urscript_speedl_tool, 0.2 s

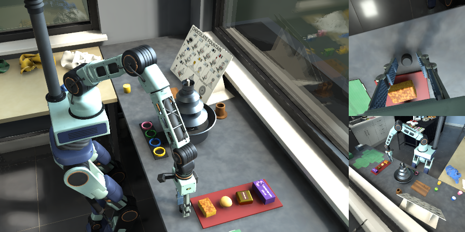R 31 1185 945, -1 100 0, -34 -1 94, 52. Base. Camera 1971, 0 62 79, 100 0 0

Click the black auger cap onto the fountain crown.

speedl(in_tool([0.000, 0.000, 0.000, 0.00, 0.00, 0.00]), a=5)
rq_move(234)
set_base([0.000, 0.000, 0.00])
